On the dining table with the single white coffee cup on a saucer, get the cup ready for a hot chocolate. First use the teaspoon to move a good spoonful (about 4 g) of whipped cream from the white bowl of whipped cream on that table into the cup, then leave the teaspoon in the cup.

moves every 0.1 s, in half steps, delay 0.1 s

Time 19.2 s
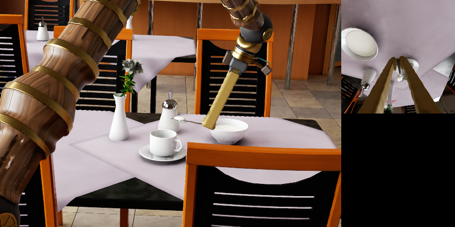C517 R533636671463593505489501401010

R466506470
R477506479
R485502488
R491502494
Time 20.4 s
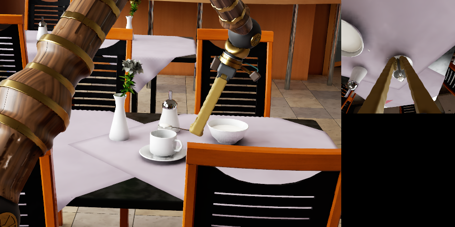C517 R525638664463593503490500401010

hold
hold
hold
R498496499500498494500
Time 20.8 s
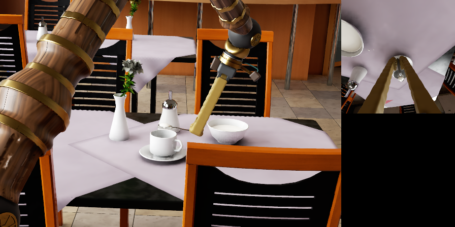C517 R525638664463593503490500401010

R496492499499498487500
R494486500498500477500
R492484500496502470500
R492478500495500464500
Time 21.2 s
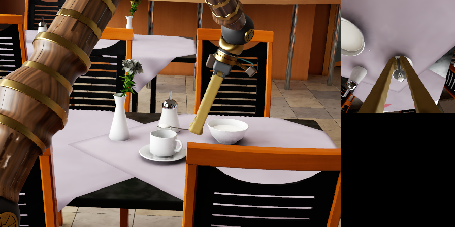C517 R524637664471596503491500400010

R490480499496500462500
R487480501496500462500
R485482500496500462500
R485482502496500462500
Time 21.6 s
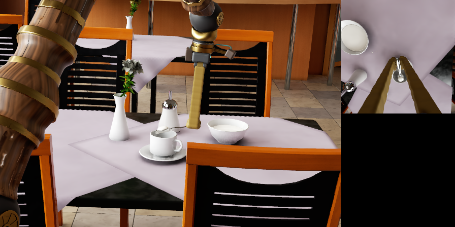C517 R522633664497600500490500400010

R481486503496500462500
R479488503494500461500
R477490502494500461500
R475490502496500462500
